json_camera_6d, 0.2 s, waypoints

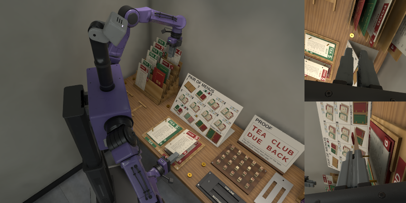R 139 309 1250, 75 -47 47, 11 78 61, 2. L 124 -302 1417, -16 79 60, 66 -36 66, 13. Base. Camera 1177, 0 -70 -72
{"right": {"position": [0.139, 0.309, 1.250], "rotation": [0.657, 0.404, -0.636, 0.110, 0.783, 0.612], "gripper": 0.002}, "left": {"position": [0.124, -0.302, 1.417], "rotation": [-0.735, -0.499, 0.459, 0.658, -0.364, 0.659], "gripper": 0.013}, "base": [0.000, 0.000, 0.000]}

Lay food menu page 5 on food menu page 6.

{"right": {"position": [0.139, 0.312, 1.254], "rotation": [0.656, 0.406, -0.637, 0.119, 0.777, 0.618], "gripper": 0.000}, "left": {"position": [0.084, -0.333, 1.463], "rotation": [-0.703, -0.536, 0.467, 0.679, -0.311, 0.665], "gripper": 0.013}, "base": [0.000, 0.000, 0.000]}
